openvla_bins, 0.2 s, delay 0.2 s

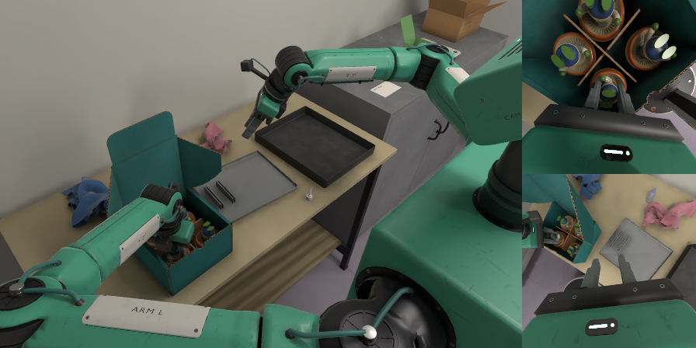R -32 -117 1009, -51 61 60, 12 -65 76, 35. L -215 192 978, -2 63 78, 97 20 -14, 30. Base. Camera 906, 4 -74 -68

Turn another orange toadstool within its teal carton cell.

128 128 128 128 128 128 81 129 128 128 126 149 147 59 128 128 128
